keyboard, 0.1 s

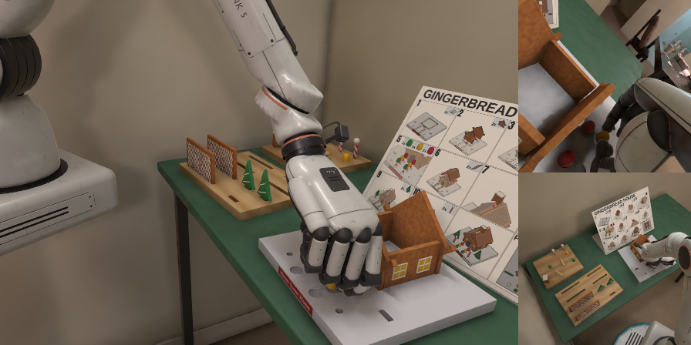R 117 374 482, -9 99 -8, 55 -2 -84, 4, tips 24 46 154, 25 83 157, 9 62 99, -14 58 88, -30 57 80. Base. Camera 1181, 1 37 93, 100 -3 0

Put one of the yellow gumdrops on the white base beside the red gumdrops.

> x3
